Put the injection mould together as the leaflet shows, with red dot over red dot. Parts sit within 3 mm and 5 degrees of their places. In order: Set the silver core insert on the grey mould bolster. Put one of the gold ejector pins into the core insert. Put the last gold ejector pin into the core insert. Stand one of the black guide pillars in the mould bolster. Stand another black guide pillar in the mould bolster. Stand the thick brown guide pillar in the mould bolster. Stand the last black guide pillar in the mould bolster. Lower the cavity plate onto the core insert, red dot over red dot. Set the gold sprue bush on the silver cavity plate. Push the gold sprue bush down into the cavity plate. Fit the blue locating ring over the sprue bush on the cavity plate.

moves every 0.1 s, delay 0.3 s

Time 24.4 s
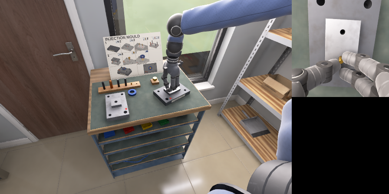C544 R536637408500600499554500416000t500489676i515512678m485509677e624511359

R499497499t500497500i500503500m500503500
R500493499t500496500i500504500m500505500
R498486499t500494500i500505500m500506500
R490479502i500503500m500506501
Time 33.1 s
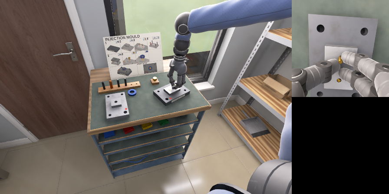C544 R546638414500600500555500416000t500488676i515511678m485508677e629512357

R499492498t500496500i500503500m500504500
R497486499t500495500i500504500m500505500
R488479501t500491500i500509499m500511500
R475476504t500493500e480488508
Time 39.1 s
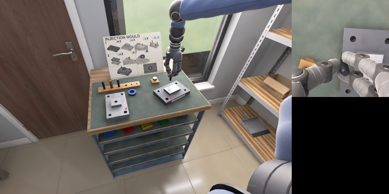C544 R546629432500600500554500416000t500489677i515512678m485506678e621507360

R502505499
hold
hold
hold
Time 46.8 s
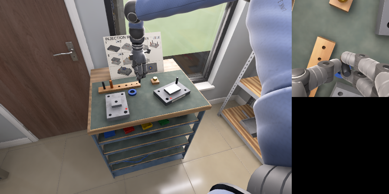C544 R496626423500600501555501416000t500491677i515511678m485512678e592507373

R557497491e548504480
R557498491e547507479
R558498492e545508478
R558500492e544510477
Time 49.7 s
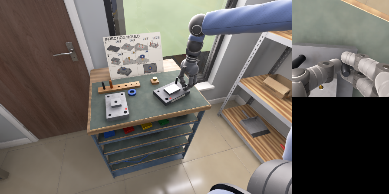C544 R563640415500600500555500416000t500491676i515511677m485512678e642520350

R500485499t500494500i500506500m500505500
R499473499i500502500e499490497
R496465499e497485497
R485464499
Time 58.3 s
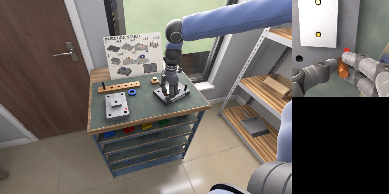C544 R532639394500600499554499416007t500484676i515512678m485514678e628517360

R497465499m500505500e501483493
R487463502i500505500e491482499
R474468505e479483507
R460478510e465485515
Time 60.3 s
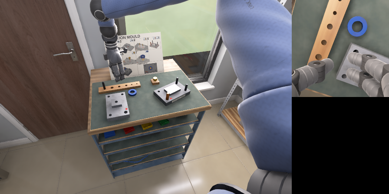C544 R453622417501600499555498416022t500477676i515522678m485522678e547506377

R471510507
R485510503
R494508500
R499504499
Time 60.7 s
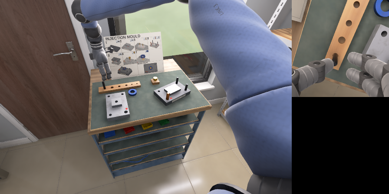C544 R435625422501600499555498416022t500477676i515522678m485522678e529510377

hold
hold
hold
R500504499t500504500i500495500m500495500
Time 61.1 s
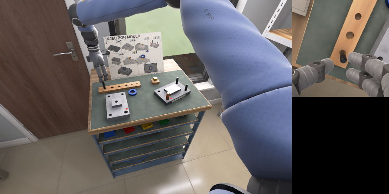C544 R433629422500600499555499416022t500477676i515522678m485522678e528512377

R500511498
R499520498t500504500i500495500m500495500
R499524499t500504500i500495500m500495500
R499520499t500504500i500495500m500495500
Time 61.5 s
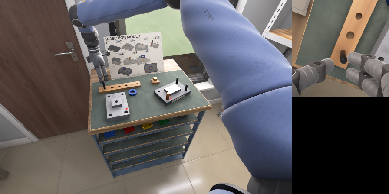C544 R433631422500600499555499416016t500480676i515519678m485518678e528513378

R499513499t500504500i500495500m500495500
R500505498t500504500i500495500m500494500
Rt500504500i500495500m500494500
Rt500504501i500495500
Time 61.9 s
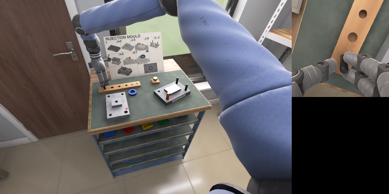C544 R432640422500600499555499416006t500484676i515513678m485513678e527518379

Rt500501499i500498499m500498499
hold
hold
Rt500504499i500497499m500497499
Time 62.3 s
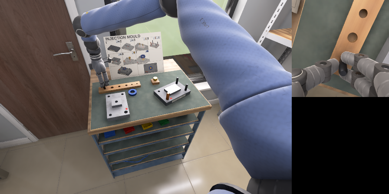C544 R433640422500600499555499416000t500487677i515510679m485509679e527519379

hold
hold
hold
hold
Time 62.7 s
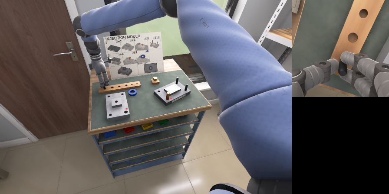C544 R433640422500600499555499416000t500487676i515510678m485508678e527519379

R499498499
R499493499
R501486498
R507479497
R516475497
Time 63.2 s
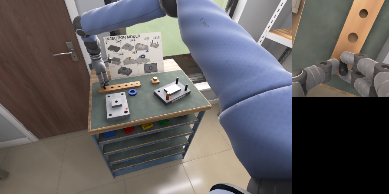C544 R433640422500600499555499416000t500487676i515510678m485508678e527518379

R530478496
R543482494e543486501
R552488493e550489501
R554491493e551492500
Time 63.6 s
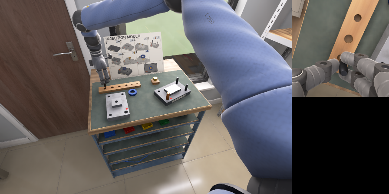C544 R437632422500600500555500416000t500487676i515509678m485508678e536512379

R553494492e551496499
R552495492e550498498
R553497493e550498496
R554498493e550499494
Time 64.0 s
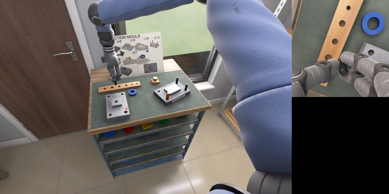C544 R459628419500600500555500416000t500488676i515509678m485508678e558508378

R554498492e549500492
R554498492e550501490
R554499493e549502489
R553500493e547504488
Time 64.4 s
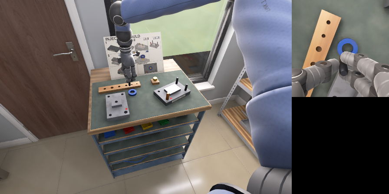C544 R481627417500600500555500416000t500488676i515509678m485508678e580506375

R553502493e546505487
R549504493e543507487
R542505494e536507488
R533507495
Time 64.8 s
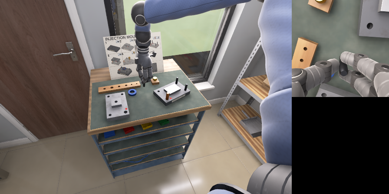C544 R503627414500600500555500416000t500488676i515509678m485508678e600507370

R518508496
R507507498
R501504499
hold
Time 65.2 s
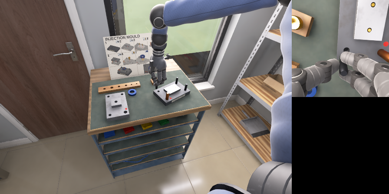C544 R520630412500600499555500416000t500488676i515509678m485508678e612510366

hold
hold
R500502498
R500506497501501500500
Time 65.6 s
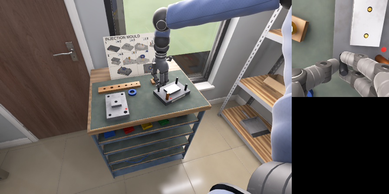C544 R521632412500600499555499416000t500488676i515509678m485508678e612511366

R500510498
R499511499
R499511499
R499508499
R499504499
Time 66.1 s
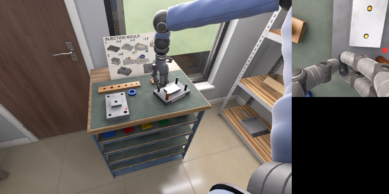C544 R521636412500600500554500416000t500488676i515509678m485508678e612513367

hold
hold
hold
Rt500496501i500504501m500504501
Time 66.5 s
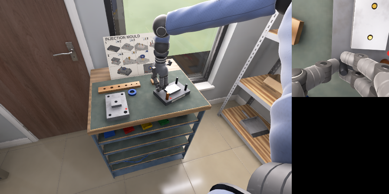C544 R521639412500600500554500416000t500488676i515509678m485508678e612514367

R499496498t500469506i500531506m500532506
R499490498t500447504i500560503m500560503
R499483499t500441499i500565498m500566498e501492497
R499471499t500456495i500546494m500547494e502486494
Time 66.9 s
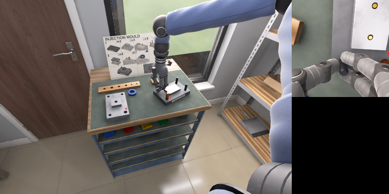C544 R521639412500600500554500416014t500480679i515517680m485516680e612514367

R496462497500498500500t500474495e501483493
R488464493500493500500e494483496
R478472489500488500500
R469483486499483500500
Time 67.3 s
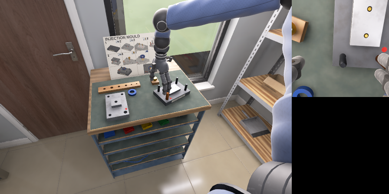C544 R521631412500600500554500416134t500421679i515578680m485578680e612511366

R465491484499481499500t500501500
R464497483500480499500
R464500483500480500500e472494508
R465502483500480501500e472495508
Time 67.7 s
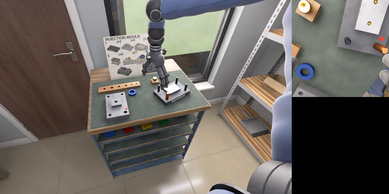C544 R509621407500600500572500430146t500414677i515583678m485583678e605503366

R465503483500480501500e472497508
R464505483500480500500
R463506482500480500500
R464506483500480500500
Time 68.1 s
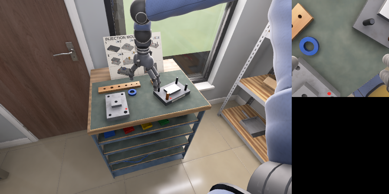C544 R497622401500600500587500451145t500415677i515583678m485583678e595500369

R465506483500480501500
R465507483500480501500e469500506
R464508483500480500500e466501506
R465509483500480500500e465502505
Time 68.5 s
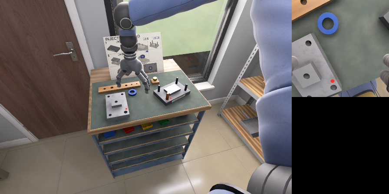C544 R480625394501600500598499482145t500415677i515583678m485583678e579499373

R466511483500481501500e467505505
R470512486500483501500e471504504
R476513488500487501500e476508505
R486513492500492500500
